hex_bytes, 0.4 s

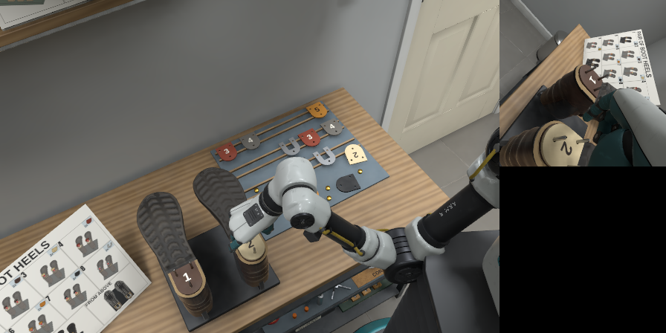R -67 909 462, -8 98 20, -89 2 -46, 50, tips 15 2 125, 15 91 126, 6 43 74, -10 40 66, -22 39 59. Base. Camera 1956, -6 81 59, 100 7 0

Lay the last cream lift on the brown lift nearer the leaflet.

66D73F721885859AC99B580B86777C8057A1773800800800800800800800800800800800800
